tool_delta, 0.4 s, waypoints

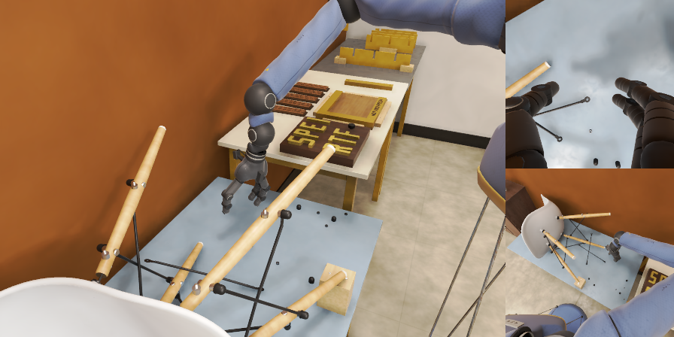R -34 752 1040, -22 97 8, 76 12 63, 92, tips 0 -63 177, 15 51 178, -15 51 178. Base. Camera 889, 0 51 86, 100 0 0

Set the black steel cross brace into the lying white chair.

R472465491501499548466t500516498i500480482m500480482 B500500500
